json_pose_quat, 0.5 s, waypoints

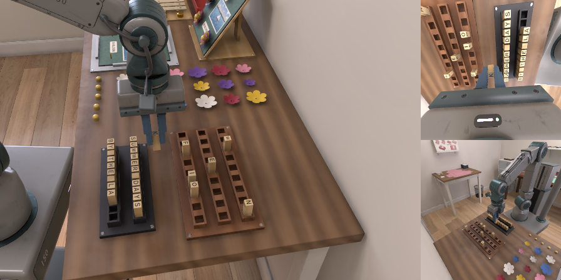R 400 58 110, 1 0 -100, -98 -19 -1, 13. Camera 495 -490 611, 1 73 -68, 100 1 3
{"arm": {"position": [0.400, 0.058, 0.110], "rotation": [0.005, -0.772, 0.635, -0.003], "gripper": 0.013}}

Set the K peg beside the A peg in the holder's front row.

{"arm": {"position": [0.331, -0.048, 0.097], "rotation": [0.003, -0.772, 0.636, -0.003], "gripper": 0.000}}
